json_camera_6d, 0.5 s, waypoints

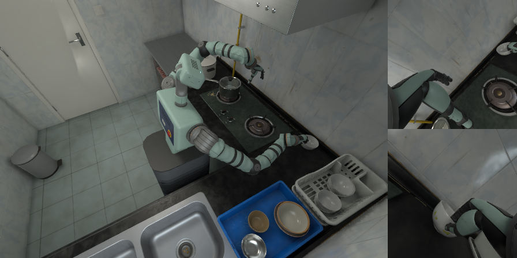R 711 89 1181, 49 46 74, 83 -49 -25, 0, tips 11 35 104, 14 45 105, 3 45 105. L 371 -295 1079, 5 64 77, -89 37 -25, 81, tips 13 10 103, 18 -89 104, 3 -90 105. Base. Camera 1061, -5 -64 -77
{"right": {"position": [0.711, 0.089, 1.181], "rotation": [-0.247, -0.736, 0.630, 0.833, -0.493, -0.250], "gripper": 0.000, "thumb": [0.011, 0.035, 0.104], "index": [0.014, 0.045, 0.105], "middle": [0.003, 0.045, 0.105]}, "left": {"position": [0.371, -0.295, 1.079], "rotation": [0.444, 0.674, -0.590, -0.894, 0.374, -0.247], "gripper": 0.081, "thumb": [0.013, 0.010, 0.103], "index": [0.018, -0.089, 0.104], "middle": [0.003, -0.090, 0.105]}, "base": [0.000, 0.000, 0.000]}

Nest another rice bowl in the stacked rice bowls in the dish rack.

{"right": {"position": [0.697, 0.071, 1.082], "rotation": [-0.143, -0.758, 0.636, 0.848, -0.425, -0.316], "gripper": 0.000, "thumb": [0.016, 0.058, 0.092], "index": [0.017, 0.029, 0.097], "middle": [0.004, 0.037, 0.100]}, "left": {"position": [0.372, -0.295, 1.079], "rotation": [0.444, 0.674, -0.590, -0.894, 0.370, -0.250], "gripper": 0.081, "thumb": [0.013, 0.010, 0.103], "index": [0.018, -0.089, 0.104], "middle": [0.003, -0.090, 0.105]}, "base": [0.000, 0.000, 0.000]}
